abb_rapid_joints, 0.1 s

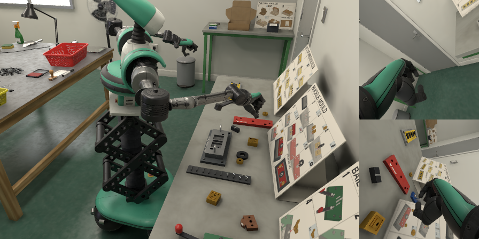R joints 85 96 -82 115 104 -29 -66, 524 -372 112, 60 -18 -78, 43 89 13, 3, tips 17 34 107, 18 60 108, 7 43 75, -10 40 66, -22 39 60. L joints 79 117 -80 133 38 -34 51, 442 468 128, 37 24 -90, -92 -4 -39, 14, tips 17 -27 106, 17 -67 108, 6 -44 74, -10 -40 66, -21 -39 60. Torso joints 221. Base. Camera -50 -1347 731, 19 84 -51, 98 -22 -1
T_ROB_R: MoveAbsJ [85.0,95.9,-81.9,114.9,104.4,-28.6,-65.8], vmax, fine, tool0;
T_ROB_R: g_MoveTo 3.1;
T_ROB_R: Set_thumb [17.4,33.6,106.8];
T_ROB_R: Set_index [18.2,60.3,107.8];
T_ROB_R: Set_middle [6.6,43.1,74.6];
T_ROB_R: Set_ring [-9.9,39.9,66.4];
T_ROB_R: Set_little [-21.5,39.3,59.7];
T_ROB_L: MoveAbsJ [79.4,117.0,-79.8,132.8,37.8,-33.7,51.2], vmax, fine, tool0;
T_ROB_L: g_MoveTo 13.6;
T_ROB_L: Set_thumb [17.1,-26.7,106.2];
T_ROB_L: Set_index [17.4,-66.7,108.1];
T_ROB_L: Set_middle [6.4,-43.8,74.1];
T_ROB_L: Set_ring [-9.9,-40.2,66.0];
T_ROB_L: Set_little [-21.1,-38.8,59.6];
Set_torso [221.4];
Set_base [0.0,0.0,0.0];

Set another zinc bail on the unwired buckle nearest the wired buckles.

T_ROB_R: MoveAbsJ [90.3,102.8,-85.2,114.4,108.7,-36.0,-72.7], vmax, fine, tool0;
T_ROB_R: g_MoveTo 3.0;
T_ROB_R: Set_thumb [18.1,33.2,106.5];
T_ROB_R: Set_index [17.9,59.8,108.1];
T_ROB_R: Set_middle [6.6,43.2,74.7];
T_ROB_R: Set_ring [-9.9,39.9,66.5];
T_ROB_R: Set_little [-21.3,39.4,60.2];
T_ROB_L: MoveAbsJ [79.4,117.2,-79.5,132.9,38.1,-33.8,51.0], vmax, fine, tool0;
T_ROB_L: g_MoveTo 13.9;
T_ROB_L: Set_index [17.4,-67.4,108.2];
T_ROB_L: Set_middle [6.3,-43.9,73.6];
T_ROB_L: Set_little [-20.8,-38.7,59.6];
Set_torso [220.3];
